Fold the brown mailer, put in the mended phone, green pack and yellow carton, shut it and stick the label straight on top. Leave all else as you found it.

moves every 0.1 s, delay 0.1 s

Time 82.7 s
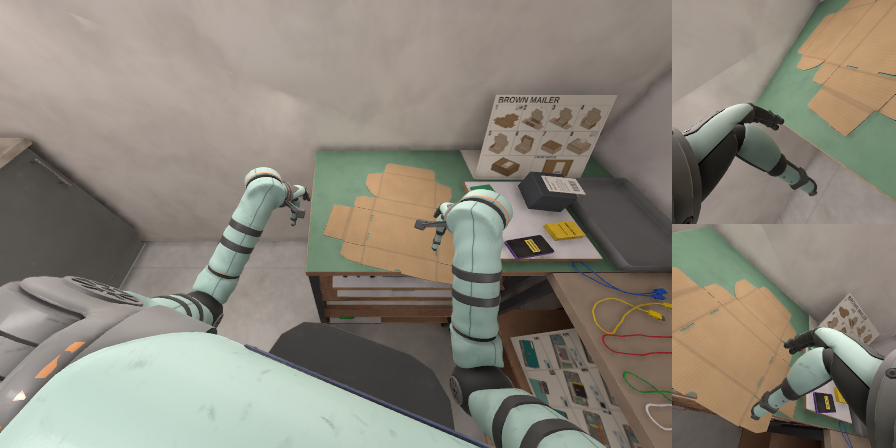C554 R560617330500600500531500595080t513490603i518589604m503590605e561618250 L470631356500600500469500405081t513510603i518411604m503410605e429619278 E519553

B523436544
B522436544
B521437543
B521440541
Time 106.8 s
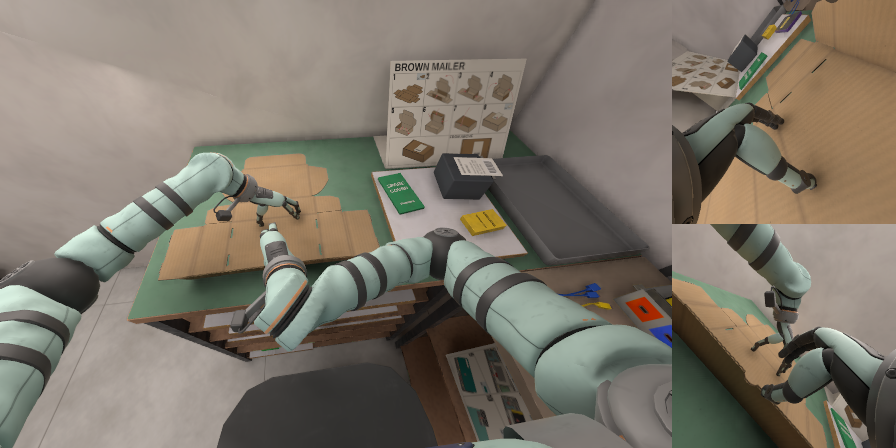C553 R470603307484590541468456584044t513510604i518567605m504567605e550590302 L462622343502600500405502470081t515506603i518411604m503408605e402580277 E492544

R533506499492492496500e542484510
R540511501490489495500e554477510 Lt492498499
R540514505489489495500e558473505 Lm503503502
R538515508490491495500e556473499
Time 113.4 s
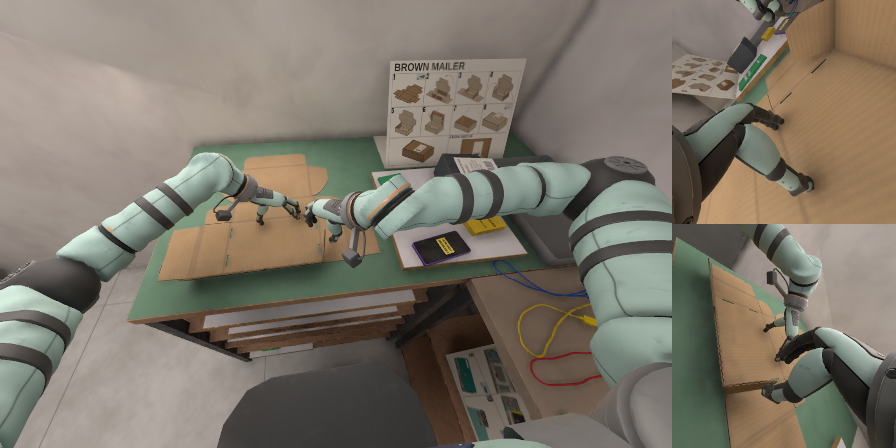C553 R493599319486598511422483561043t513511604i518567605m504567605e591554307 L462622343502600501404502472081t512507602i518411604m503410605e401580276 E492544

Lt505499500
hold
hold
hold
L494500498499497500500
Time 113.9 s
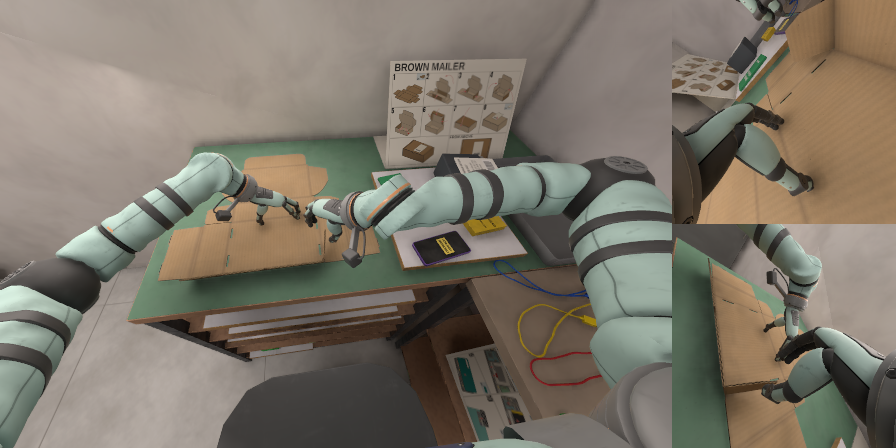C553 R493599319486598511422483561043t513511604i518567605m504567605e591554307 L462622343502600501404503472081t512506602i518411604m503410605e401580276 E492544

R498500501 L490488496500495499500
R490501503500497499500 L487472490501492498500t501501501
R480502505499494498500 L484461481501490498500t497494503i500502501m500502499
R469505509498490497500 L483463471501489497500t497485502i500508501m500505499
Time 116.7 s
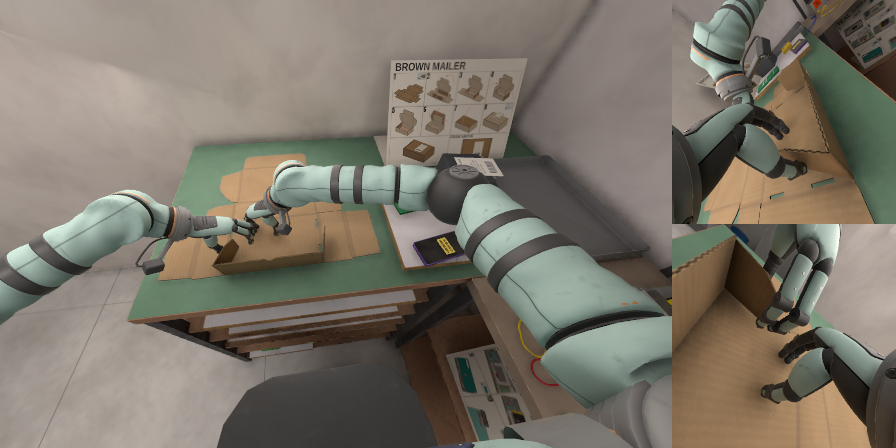C553 R455622333499600500402499521044t513511605i518567605m504567605e548564312 L445613317516599507413517454045t513490605i518433605m504432605e375575245 E492544

Rt501501500 L521505487501507500500
L515504486500506500500t500498500
L510503488500504500500
L506501493t501499501
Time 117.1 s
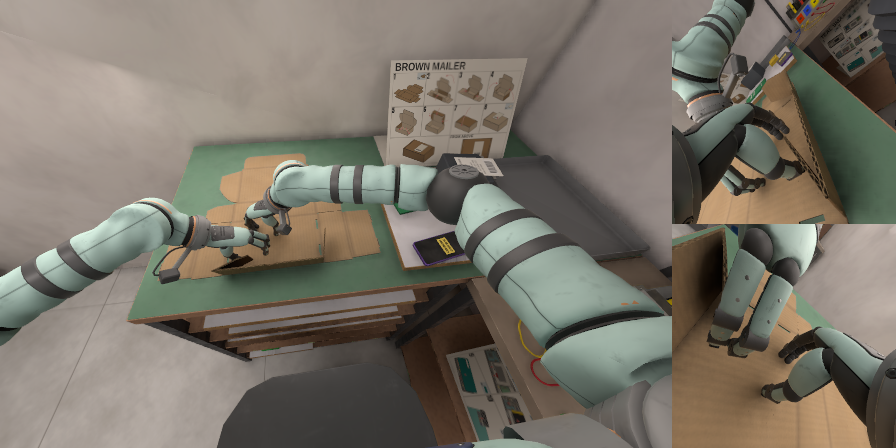C553 R455622333499600500402499521044t513511605i518567605m504568605e548564312 L454616311516599506408517465043t511488604i518433605m504432605e378578248 E492544

L501499500
L492494508499496500500
L482490513500493500500t501499500
L474488511500491500500t501500500
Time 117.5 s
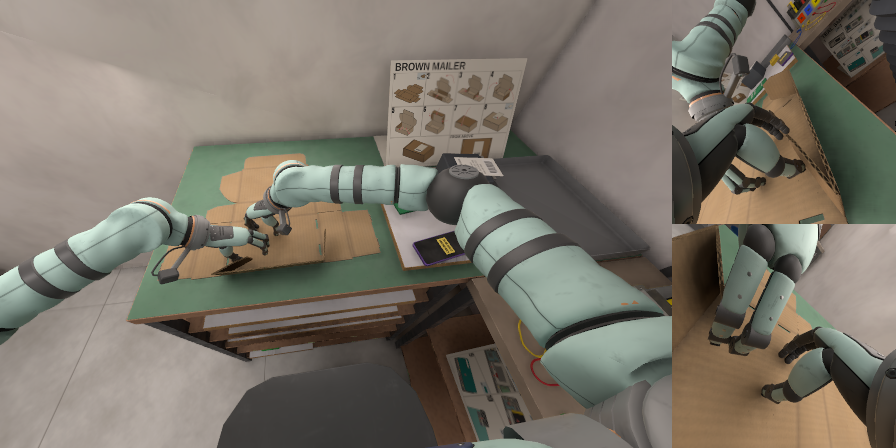C553 R455622333499600500402499521044t513511604i518567605m504568605e548564312 L452615313516599506409517462042t512487605i518433605m504432605e377578247 E492544

L470487505500489500500
L470487496500489500500t501501500
L473487488500490500500
Rt501502500 L482485484500494500500t500501500
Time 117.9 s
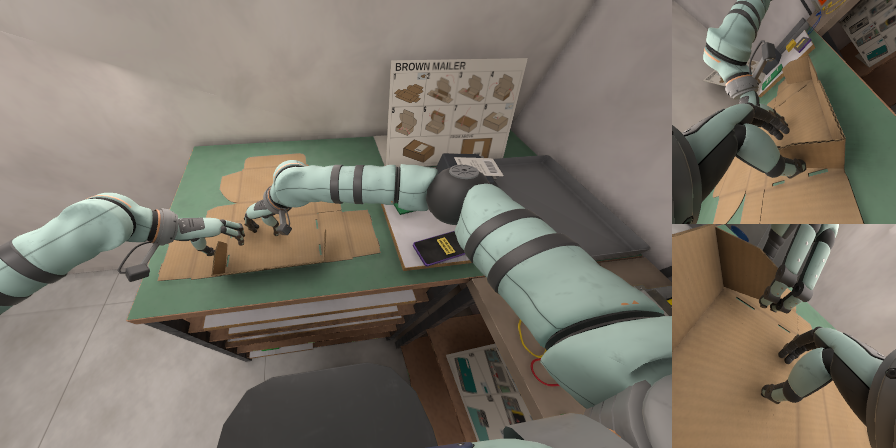C553 R455622333499600500402499521044t513511604i518567605m504567605e548564312 L439610313515598509416517448043t513488605i518433605m504432605e372571240 E492544

R502504499 L492481483t500501500
R504497500m499500500 L501477484
R507487501t502502501 L504477488
R514474503t501500500 L499483503500503500500
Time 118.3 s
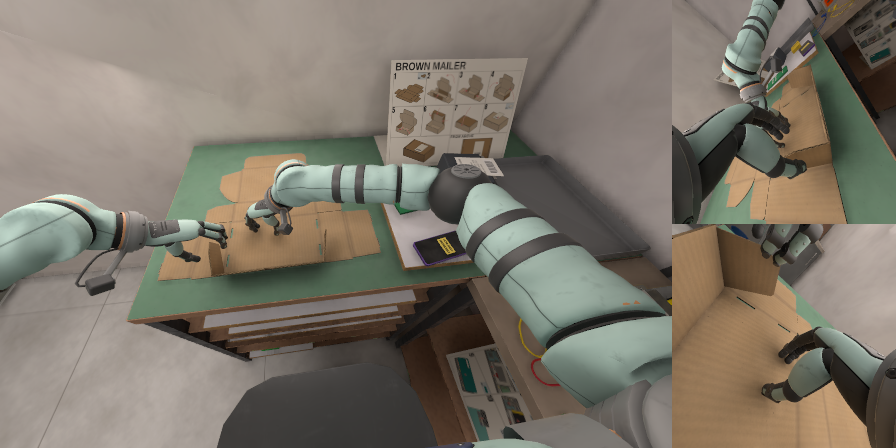C553 R456621333499600500402499521043t513512604i518567605m503568605e549563312 L436601306515598509418517445043t513489605i518433605m504432605e368561231 E492544

R521468505t500499500 L492491517500507500500
R527471508t499499500m501500500 L488495524500508500500
R531475511t499499500 L487497525500508500500
R533477511 L487497524500507500500
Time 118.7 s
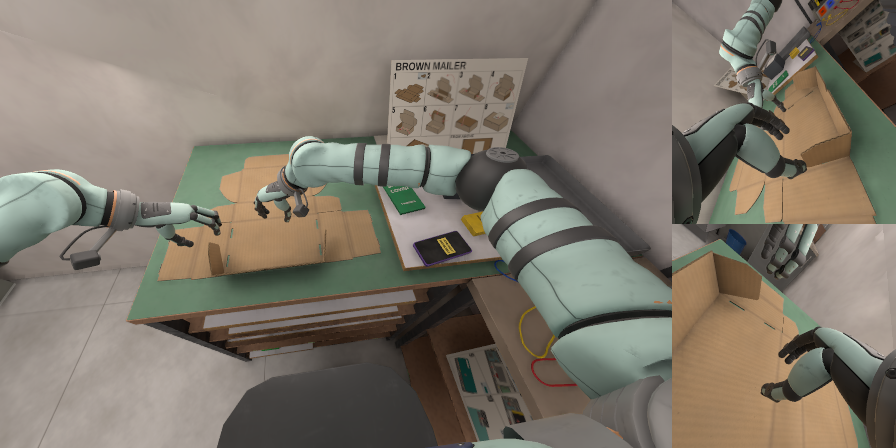C553 R465609336498600501402498521043t513512605i518567605m503568605e558557314 L432598313516598508413518453043t513489605i518433605m504432605e369562236 E492544

R533478511 L488497523500507501500
R527482509e520488498 L490497519501506501500
R519487506 L493497513501504500500
R510492503 L497498506
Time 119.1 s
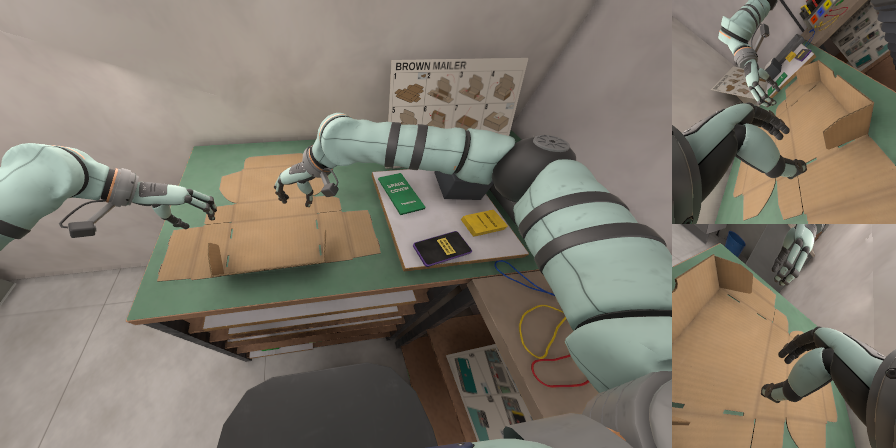C553 R477601341498600501402498521044t513511605i518567605m504568605e569551313 L426597322517598506409518462043t513489605i518433605m504432605e372565244 E492544

L500499501
R501499499
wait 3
R502499498
R503499498
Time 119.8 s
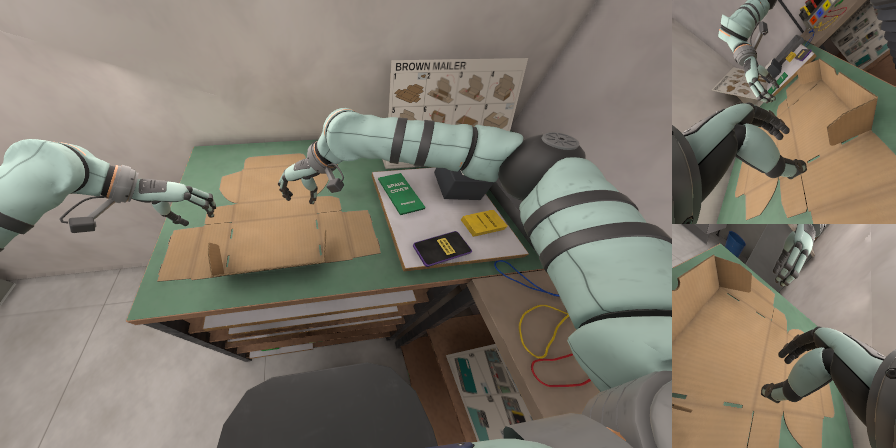C553 R479600342498600500402498521044t513511605i518567605m504568605e571550313 L426597324517598506409518463043t513489605i518433605m504432605e373565246 E492544

hold
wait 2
Lt500501500i500499500m500501500
Lt500505500i499493501m500508498
Lt500513501i497487501m501524483
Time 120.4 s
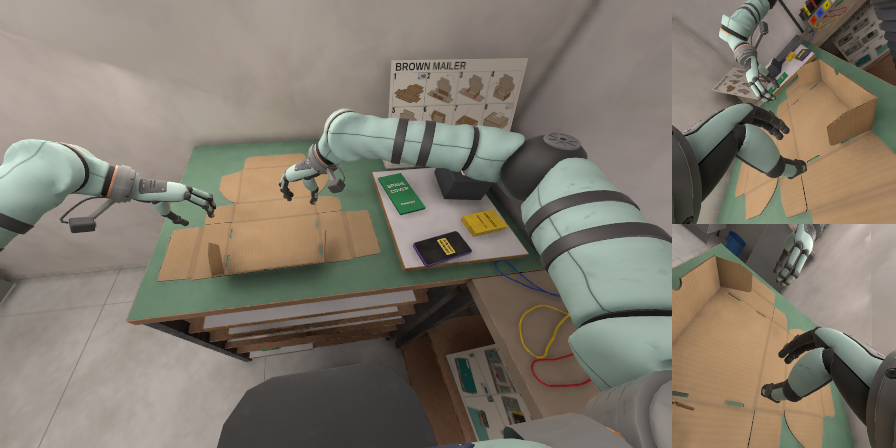C553 R479600342498600500402498521044t513511605i518567605m504568605e572550313 L426597324517598506409518463044t513489605i518433605m504433605e373565246 E492544

Lt500518499i496482499m501529466
Lt500516498i496487498m501518467
Li498492498m501507477
Lm501502491
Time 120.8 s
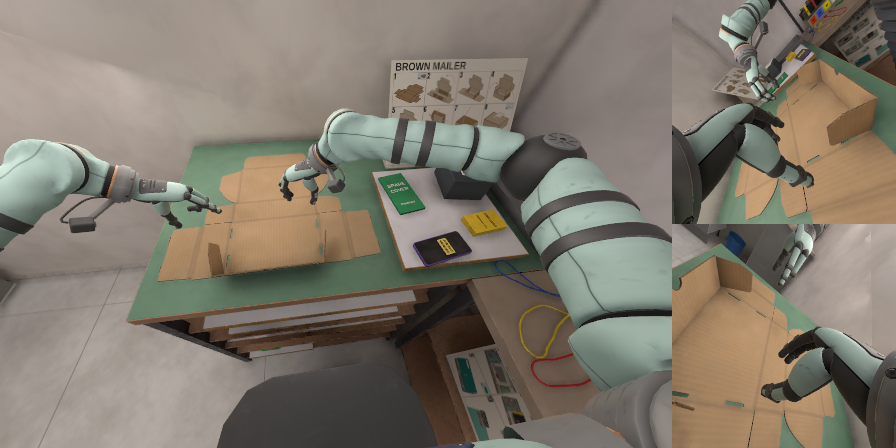C553 R479600342498600500402498521044t513511605i518567605m504568605e572550313 L426597324517598506409518463055t513506604i514414605m504462574e373565246 E492544

Lm500501495
Lm500500497
Rt500499500i500501500
Rt500495501i499507501m500492498
Rt499487501i497513501m500476482
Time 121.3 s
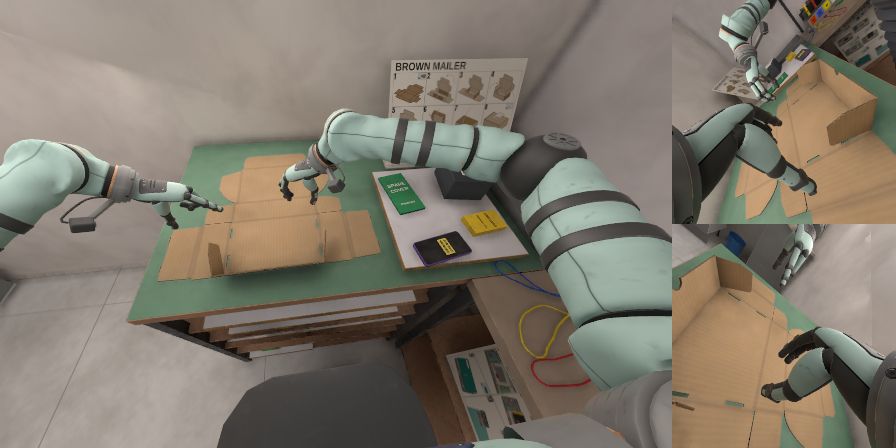C553 R479600342498600500402498521044t513511605i518568605m504568605e572550313 L426597324517598506409518463060t513510603i513411604m505463563e373565246 E492544

Rt500482499i496518499m501471466
Rt500484497i496514497m501482467
Rm501493479
Ri499503499m501497492
